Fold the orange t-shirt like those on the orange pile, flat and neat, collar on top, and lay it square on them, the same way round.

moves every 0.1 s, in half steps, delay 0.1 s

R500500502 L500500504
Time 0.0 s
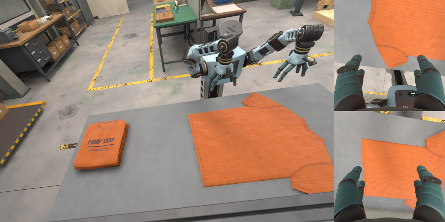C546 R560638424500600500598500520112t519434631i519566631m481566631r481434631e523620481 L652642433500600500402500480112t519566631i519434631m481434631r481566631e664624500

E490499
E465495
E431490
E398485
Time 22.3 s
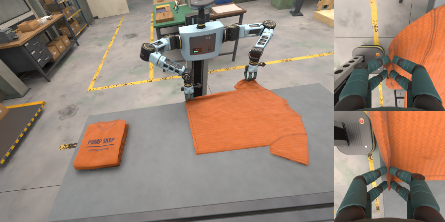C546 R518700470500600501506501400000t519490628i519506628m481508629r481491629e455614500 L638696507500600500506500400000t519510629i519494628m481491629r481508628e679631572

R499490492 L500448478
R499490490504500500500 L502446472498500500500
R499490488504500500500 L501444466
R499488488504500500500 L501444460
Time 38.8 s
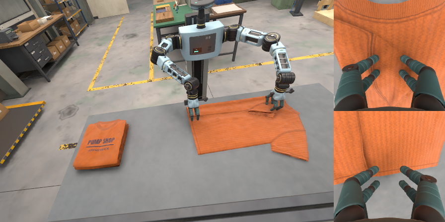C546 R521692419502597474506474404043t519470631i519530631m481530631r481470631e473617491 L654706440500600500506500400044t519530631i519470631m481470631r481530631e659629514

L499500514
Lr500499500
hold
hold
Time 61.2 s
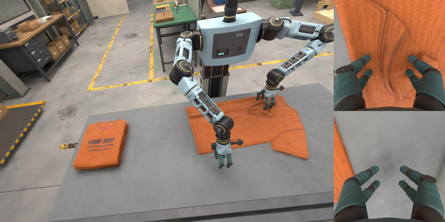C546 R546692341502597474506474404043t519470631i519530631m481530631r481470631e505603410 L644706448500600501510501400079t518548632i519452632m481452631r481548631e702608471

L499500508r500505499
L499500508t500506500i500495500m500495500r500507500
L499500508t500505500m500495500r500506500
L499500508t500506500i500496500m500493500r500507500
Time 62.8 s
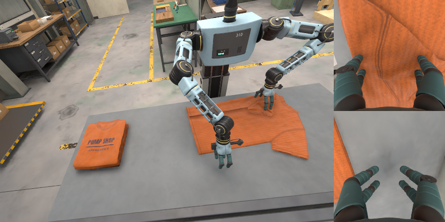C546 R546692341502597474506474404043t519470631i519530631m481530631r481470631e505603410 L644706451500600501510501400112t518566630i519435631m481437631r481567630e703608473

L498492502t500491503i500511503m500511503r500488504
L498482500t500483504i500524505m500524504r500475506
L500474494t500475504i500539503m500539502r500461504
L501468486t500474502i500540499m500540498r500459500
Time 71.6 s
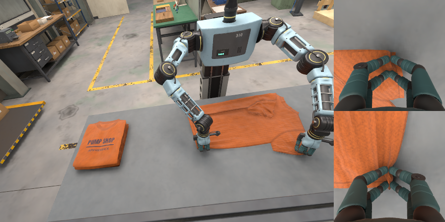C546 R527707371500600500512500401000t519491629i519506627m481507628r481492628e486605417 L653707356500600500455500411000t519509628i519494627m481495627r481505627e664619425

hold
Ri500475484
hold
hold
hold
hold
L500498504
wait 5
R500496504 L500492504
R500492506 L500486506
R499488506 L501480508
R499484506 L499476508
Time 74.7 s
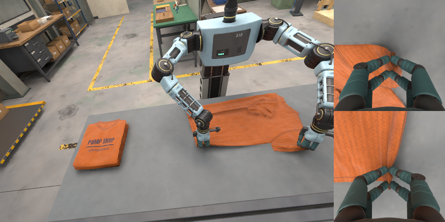C546 R527701373500600500512500401000t519491629i519506627m481507628r481492628e483602418 L653698358500600500455500411000t519509628i519494627m481495627r481505627e671613427

R499488510 L497462512500490500500
R499484514 L496450518500486500500
R498482518 L496440526500482500500
R498480520e483500511 L495434533500480500500
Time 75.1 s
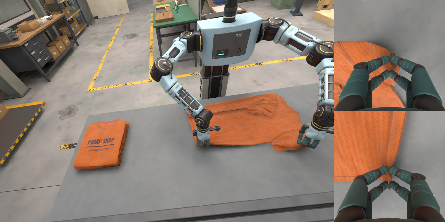C546 R527699374500600500512500401000t519491629i519506627m481507628r481492628e481600419 L652692360500600500460500408000t519509628i519494627m481495627r481505627e676609429

R496480524 L493430541502478500500
R496480526 L492430547502476500500
R496482528 L491432555502476500500
R496484528 L491434561500476500500
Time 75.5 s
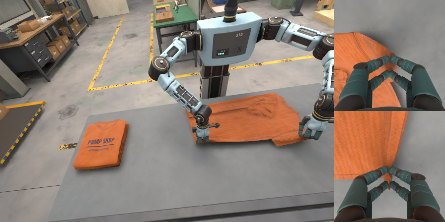C546 R526696378500600500512500401000t519491629i519506627m481507628r481492628e478600422 L651681366500600500472500404000t519509628i519494627m481495627r481505627e683603434

R497488530 L491440565502476500500
R497490530 L492444567502476500500
R497490530 L490452569502478500500
R496492528 L490460567502480500500e531478538
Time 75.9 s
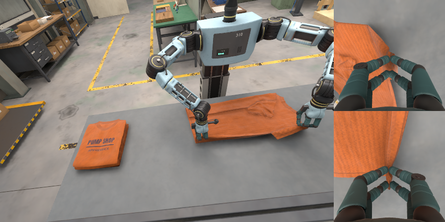C546 R526694382500600500512499401000t519491629i519506627m481507628r481492628e475598424 L650671376501600499485499401000t518509628i519494627m481495627r481505627e690599441

R496494526 L491468563502482502500
R496498524 L493474557502484502500
R498498518 L496482545502488500500
L496490528
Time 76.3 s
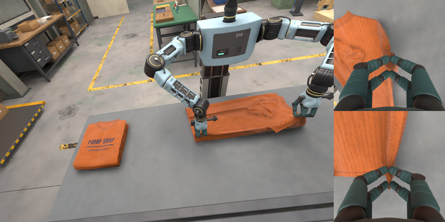C546 R525693386500600500512500401000t519491629i519506627m481507628r481492628e472598426 L648666386500600500495500400000t518509628i519494627m481495627r481505627e694597447

L497496512500496500500
hold
hold
L500498502
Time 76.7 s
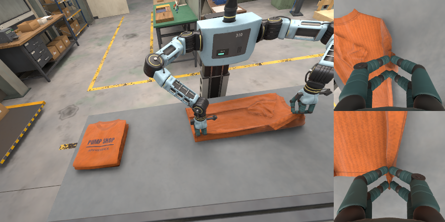C546 R525693387500600500512500401000t519491629i519506627m481507628r481492628e472598426 L648665388501600500497500400000t518509628i519494627m481495627r481505627e694597448

hold
hold
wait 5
R500500498 B498500500
R500500494 B496500500
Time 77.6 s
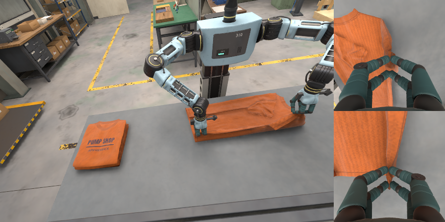C546 R525693387500600500512500401000t519491629i519506627m481507628r481492628e472598426 L648665388500600500498500400000t518509628i519494627m481495627r481505627e694597448

R501498488 B493500500
R501498484 B492500500
R500498480 B490500500
R500500476 B489500500
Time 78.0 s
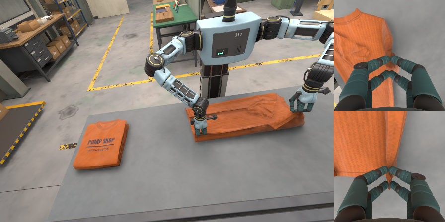C546 R525693387500600500512500401000t519491629i519506627m481507628r481492628e473599428 L648665392500600500498500400000t518509628i519494627m481495627r481505627e694597451

R502500470 B487500500
R501498468 B486500500
R503498464e526500480 B484500499
R503498462 B484500499
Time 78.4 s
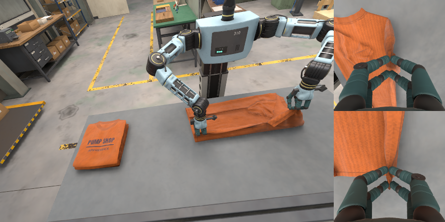C546 R525693388500600500512500401000t519491629i519506627m481507628r481492628e475599431 L648665396500600500498500400000t518509628i519494627m481495627r481505627e694597455

R503498462 B483500500
R503498460 B483500500
R501500460 B483500500
R501498460 B484500500
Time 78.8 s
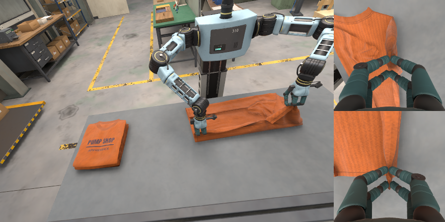C546 R525693388500600500512500401000t519491629i519506627m481507628r481492628e478599435 L647665403500600500497500400000t518509628i519494627m481495627r481505627e694596462

R501498460 B484500500
R503498462 B484500500
R501500466 B485500500
R503498468 B487500500
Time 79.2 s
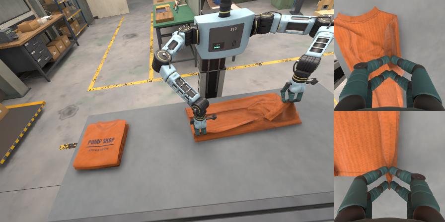C546 R525693388500600500512500401000t519491629i519506627m481507628r481492628e483601440 L647665411500600500497500400000t518509628i519494627m481495627r481505627e693596470

R501498470 B488500499
R502500472 B490500499
R500500478 B491500500
R501500484 B493500500
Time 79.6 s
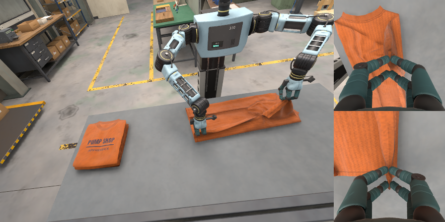C546 R525693387500600500511500401000t519491629i519506627m481507628r481492628e486603443 L646665415500600500497500400000t518509628i519494627m481495627r481505627e693596475

R501498488 B495500500
B497500500
hold
hold
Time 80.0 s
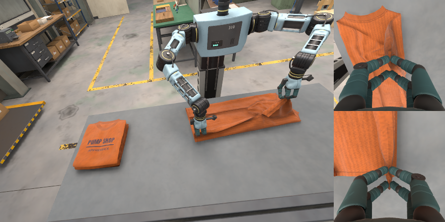C546 R525693387500600500511500401000t519491629i519506627m481507628r481492628e487603444 L646665417500600500497500400000t518509628i519494627m481495627r481505627e693596476

hold
hold
hold
hold
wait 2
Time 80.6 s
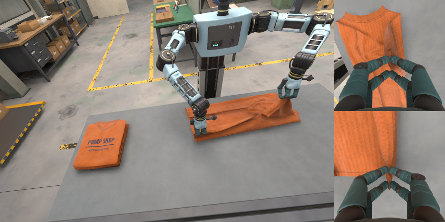C546 R525693387500600500511500401000t519491629i519507628m481507628r481492628e487603444 L646665416500600500497500400000t518509628i519494627m481495627r481505627e693596476

hold
R499498506498500500500 L497502512500494500500
R499498510496500500500 L496506522498488500500
R499500514494500499500 L493512533498482500500
R499500516494500499500 L491516539496480500500
R498502518494500499500 L492520543496478500500
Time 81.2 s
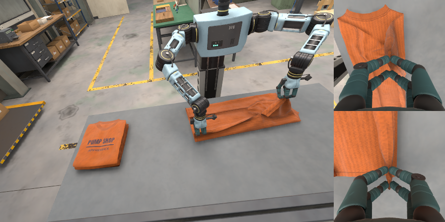C546 R525693388500600498511498401000t519491629i519507628m481507628r481492628e485603445 L646667420500600499504499400000t518509628i519494627m481495627r481505627e694597479

R498502518492500501500 L492524545494478503500
R496504518492500501500 L492528547494476503500
R498504520490500499500 L492532551494476503500
R498506522490500499500 L492536551494474503500
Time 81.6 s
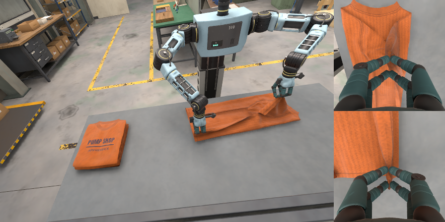C546 R525694391500600493511494401000t519491629i519507628m481507628r481492628e481602447 L644671426500600496517496401000t518509628i519494627m481495627r481505627e697598483

R498506522490500499500 L494540551494474503500
R498508522490500499500 L492544547494474503500
R496510520490500499500 L494548547494474503500
R498512520490500499500 L494550543494474503500
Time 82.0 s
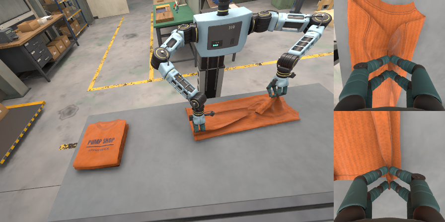C546 R524695393501599488511488401000t519491629i519507628m481507628r481492628e479601448 L643676433499600492529493405000t518509628i519494627m481495627r481505627e698600487

R498512520490500499500 L495552541492472503500
R498512520490500499500 L495552537492474503500
R498512518490500499500 L497554532494474503500
R497514516490500501500 L496552528494474503500
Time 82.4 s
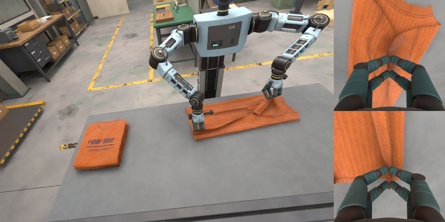C546 R524697397501598482511482402000t519491629i519507628m481507628r481492628e476602451 L642686440499599488545490411000t518509628i519494627m481495627r481505627e699604491

R499514514492500501500 L498552524494476503500
R499514512492500501500 L498548518494476503500
R499512512492500499500 L499544516494478503500
R499510512 L499540512494480501500e495510488
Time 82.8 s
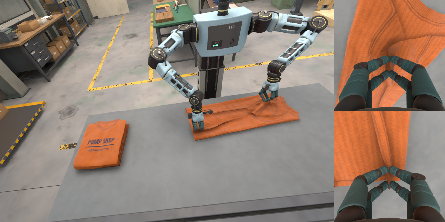C546 R524699398501598478511478403000t519491628i519507628m481507628r481492628e475602451 L642694443500599485556488418000t518509628i519494627m481495627r481505627e699606491

R497510510494500499500e500502500 L499534510496482500500
L499522506496488500500
hold
hold
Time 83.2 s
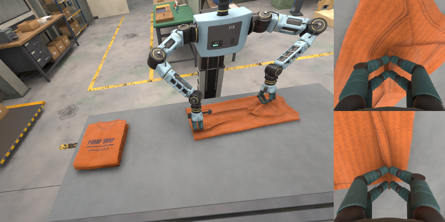C546 R524701400502597474511474404000t519491628i519507628m481507628r481492628e474603452 L642700445501599483564486425000t518509628i519494627m481495627r481505627e698608489

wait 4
L500500500
hold
hold
hold
R500498504i500475484m500473483 L498498502
R499498506t500515492i500478487m500476486r500523486 L496498504t500484492i500522487m500521487r500480488
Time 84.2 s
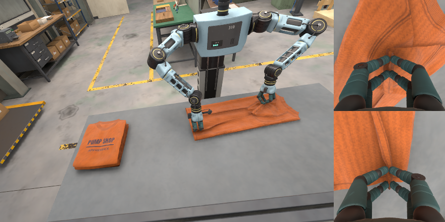C546 R524701400502597474511474404000t519491628i519507628m481507628r481492628e474603452 L642700445501598483565486425000t518509628i519494627m481495627r481505627e698608489

R499498508t500512495i500482491m500481490r500519490 L497498506t500487495i500517491m500516491r500484492
R499500508t500510495i500485492m500483491r500517491 L495498508t501489495i500515492m500514492r500486493
R499500510t500507498i500490496m500489495r500512495 L495498508t501493497i500510495m500509495r500491496
R499500510t500498501i500502501m500501500r500499500 L495498508t500502501i500498501m500497501r500503501
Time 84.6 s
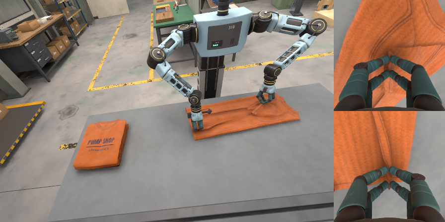C546 R524701401502597474511474404000t519491629i519507628m481507629r481492629e473603453 L642700445501598482565486425000t518509629i519494628m481495628r481506628e698608489

R499500510t500492502i500510503m500509502r500491502 L495498506t500508502i500490503m500489503r500511503
R499498510t500489502i500513503m500512502r500488502 L495498506t500511502i500486503m500487503r500513503
R499498510t500490501i500512502m500512502r500488502 L495498506t500510502m500489503r500512503
R499498508i500508501 L495498506i500492501m500492501r500508501
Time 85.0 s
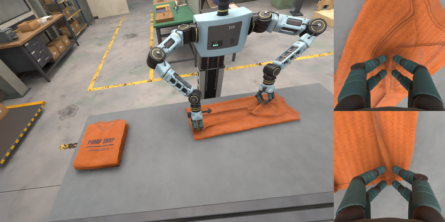C546 R523701402502597474511474404020t519481631i519517631m481517630r481482631e473603453 L641700446501598483565486425020t518519631i519482631m481483631r481517630e698608489

R499500508t500496500i500505500m500505500 L495498508t500504500i500495500m500494500r500506500
R499500508t500496500i500505500m500505500r500495500 L495496508t500505499i500495500m500494500r500506500
R499500510 L495496508i500496500
R499498510t500495500i500505500m500505500r500495500 L495498506t500505500i500495500m500495500r500505500
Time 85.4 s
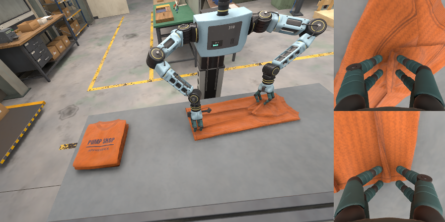C546 R523701403502597474511474404031t519476631i519523631m481523631r481476631e472603454 L640700447501598482565486425032t518524631i519477631m481477631r481524631e698608489

R499498510 L495498506m500496500
R499498508t500495500i500505500m500505500r500495500 L495498506t500504500i500495500m500495500r500505500
R499500508 L495498508t500503500m500496500
R499500510t500496500i500505500m500505500r500495500 L495498508t500504500i500495500m500495500r500505500
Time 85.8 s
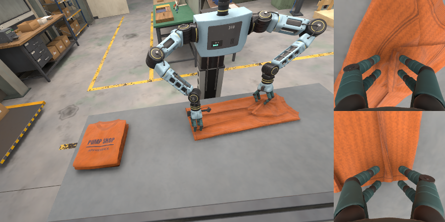C546 R523701404502597474511474404041t519471631i519528631m481528631r481472631e472603454 L639699448501598482565486425041t518529631i519472631m481472631r481528631e698608489

R499500510 L495498508
R499498510
L497498506t500501500
hold
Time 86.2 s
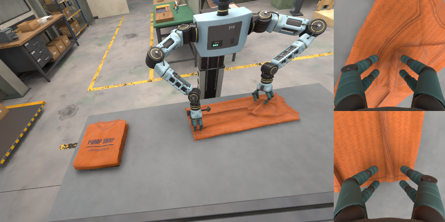C546 R523701406502597474511474404047t519469631i519531631m481531631r481469631e471603455 L638699449501598482565486425047t518531631i519469631m481469631r481531631e698608489

hold
hold
R500496498502500500500i500499500m500499500r500501500 L499498490502500500500i500501500m500501500r500499500
R501492492504500502500t500505499i500492499m500493499r500508499 L496496480t500495499i500507499m500508499r500493499
R503490488508500501500t500504500i500496500m500496500r500504500 L495494470504500500500t500496500i500504500m500504500r500496500
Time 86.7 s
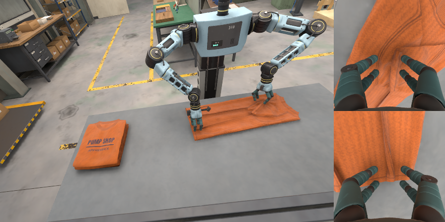C546 R523701406502597475511475404046t519469631i519531631m481531631r481469631e471602454 L638699448501599483565486425047t518532631i519469631m481469631r481531631e697608488

R503490484510500501500t500507499i500490498m500490498r500510498 L495494464506498499500t500493499i500510498m500510498r500490498
R505492484512500501500t500503501i500498501m500497501r500502501 L495494462508498501500t500497501i500502501m500502501r500498501
R503492484512500501500t500504500i500492499m500493499r500508499 L495496460508498501500t500495499i500509498m500509498r500491498
R503496484512500501500t500512497i500482494m500482495r500518494 L495500462508500501500t500497501i500501501m500501501r500499501
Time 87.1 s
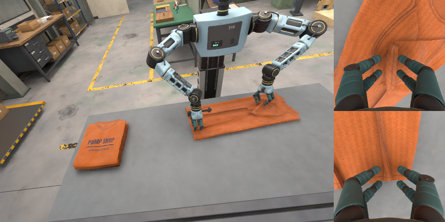C546 R524700403501598480511480403033t519475631i519524631m481524630r481476631e474602452 L638698443501599487565489425033t518525631i519476630m481476630r481524630e695609484

R505500486512500501500t500504500i500497500m500497500r500503500 L495506464508500501500t500494499i500508498m500508498r500492498
R503506488514500501500i500499501m500500501r500501501 L495510468510500501500t500497501i500501501m500500501r500499501
R503510490514500501500t500504499i500494499m500495499r500506499 L496514472510500499500t500495499i500508499m500508499r500492499
R501514492514500501500t500501500i500499500m500499500r500501500 L498516476508500499500t500498501i500500502m500500502r500500502
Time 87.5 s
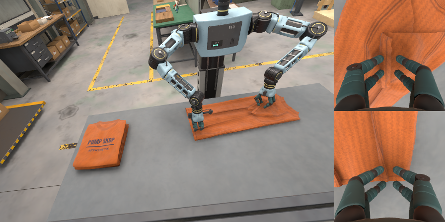C546 R524700401500599487511487402019t519481630i519516629m481517629r481484629e476602450 L637699437500600491565493425023t518520630i519481630m481481630r481519630e693609480

R503516494512500499500t500507498i500490497m500489497r500511497 L498518482508500499500t500495498i500507498m500507498r500493498
R502520496512500499500t500501501i500502502m500501502r500498502e529512483 L497520488506500501500t500498501i500500501m500500501r500500501
R502520498510500499500t500500501i500504502m500504502r500496502e525514486 L499522492506498501500t500494498i500509497m500509497r500491497
R500522500510500501500t500504499i500494498m500494498r500506498e525514488 L498522496506498501500t500500501i500499501m500499501r500501501
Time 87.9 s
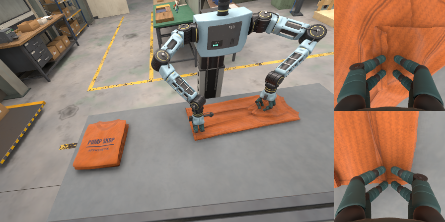C546 R525703399501600495511495401010t519485630i519511629m481511629r481489629e481605448 L636703434500600497565497424014t518516630i519485630m481485630r481515630e690611475

R500520500508500501500t500500501i500503501m500502501r500497501 L500520498t500497499i500505499m500505499r500495499
Rt500501500i500496499m500496499r500504499 L500514500504500500500t500494498i500509497m500509497r500491497
R500506502t500502500i500495499m500495499r500504499 Lm500510496
Rt500502499i500497499m500497499r500503499 L498504502t500498499i500504498m500504498r500496498
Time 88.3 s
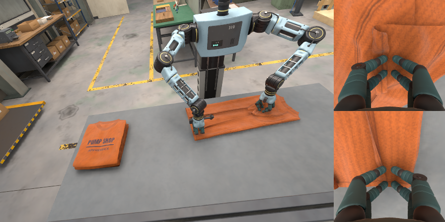C546 R525706399500600500511500401008t519486630i519511629m481511629r481490629e483607447 L636706433500600500566500425003t518511629i519492628m481492628r481508628e689612474

R498502504t500497500i500505501m500505501r500495501 Lt500506502i500492502m500493502r500507502
R499502506t500494502i500510503m500510503r500490503 L496500504t500510503i500486504m500488503r500513503
Rt500492502i500511503m500511503r500488503 L497500506t500511502i500485504m500486503r500513503
R499500508t500492502i500509502m500509502r500488502 L495500508t500511502i500484504m500484504r500514503
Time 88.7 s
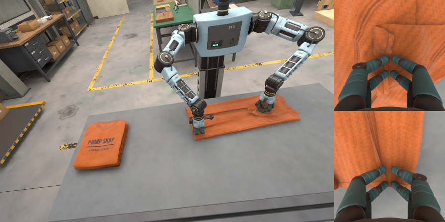C546 R525706399500600500511500401012t519485630i519513630m481513630r481488630e483607447 L636706433500600500566500425011t518515630i519488629m481488629r481513629e689612474

R499502508t499491501i500510501m500510501r500487502 Lt500511501i500484502m500484502r500513502
R499502508t499492501i500509500m500509500r500488501 L495504506t500510501i500485502m500485502r500512501
R499502508t499492500i500510500m500509500r500488501 L497504506t500510500i500484501m500485501r500511500
Ri500508500m500508500 L495504508i500487501m500488501r500509500
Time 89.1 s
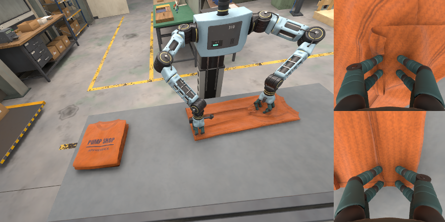C546 R524706400500600500511500401030t518476631i519522631m481522631r481477631e483606447 L635706434500600500566500425034t518526631i519477631m481475631r481525631e689612474

R499502506t500495500i500508500m500508500r500492500 Lt500507500i500486501m500488501r500509500
R499500506t501499500r500501500 L497504508
R499500508i500503500m500503500r500502499 L497504508i500494500m500494500r500504500
R499500508t500502499i500497500m500497500r500504499 L495504508t500498500i500505500m500504500r500496500
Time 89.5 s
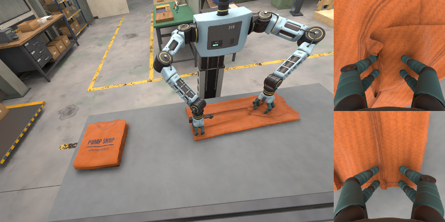C546 R524706401500600500511500401042t518471631i519529631m481529631r481470631e482606447 L635706435500600500566500425052t518533631i519465631m481468631r481533631e689613474

Rt500504499i500493499m500493499r500505499 L495504508t500491499i500515498m500514498r500487498
R499500508t500502500i500495500m500495500r500503500 L495502508t500486497i500522495m500520495r500479495
R499500508t500498500i500501500m500501500r500499500 L497502508t500489497i500516496m500516496r500484496
R499500508t500495501i500505501m500506501r500495501 L497502506t500498500i500505499m500505499r500495499
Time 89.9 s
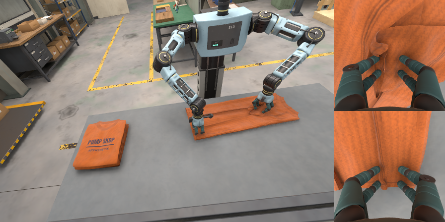C546 R524706402500600499511499401035t519474631i519525630m481525630r481474631e481606448 L634706436500600500566500425028t518523629i519479629m481481629r481520629e688613474

Rt500494501i500508501m500508501r500493501 L497502506t500506502i500493502m500492502r500508502
R499500506t500496500i500508500m500508500r500495500 L497500506t500514502i500482503m500480503r500519503
R499500506t500496500i500509500m500509500r500495500 L497500506t500508502i500487503m500485503r500513503
R499502508i500507500 L497502506t500514501i500482502m500479502r500518502
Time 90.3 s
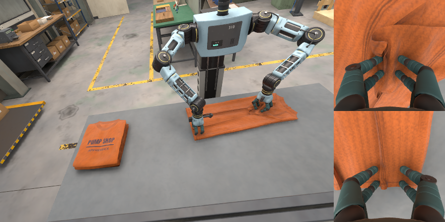C546 R524706403500600499511499401048t519468631i519532631m481532631r481468631e481606448 L633706437500600500566500425040t518530631i519473630m481475630r481527630e688613474

Rt500496500i500508500m500508500r500496500 L497502506t500509500m500485501
R501500506 L497502506t500513500i500484500m500482500r500516500
R501500506t500496500i500507500m500507500r500496500 L497502506t500511499i500487498m500485499r500514499
R501500506 L497502506t500510499i500489498m500487499r500513499
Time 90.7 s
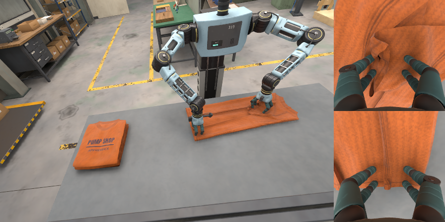C546 R524706404500600499511499401058t519464631i519539631m481539631r481465631e480606448 L633706437500600500566500425067t518542631i519458632m481457631r481541631e688613474

R499500506m500504501 L497502506m500496499
Rm500502501 Lt500495501i500506501m500508501r500493501
R498498504i500501501m500500501 L498498504t500483500i500523500m500524500r500476499
R500488502t500501500i500500501r500502500 L498488502t500474497i500537495m500536495r500462494
